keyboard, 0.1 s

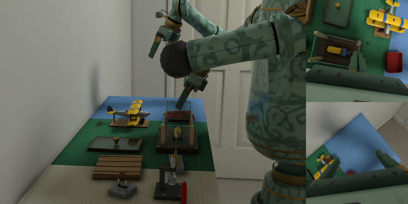R 27 194 1566, -40 89 23, 51 1 86, 110. L 90 321 1213, -43 90 4, 9 0 100, 2. Base. Camera 429, 0 25 97, 100 -1 0

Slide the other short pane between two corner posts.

L> f3 x2
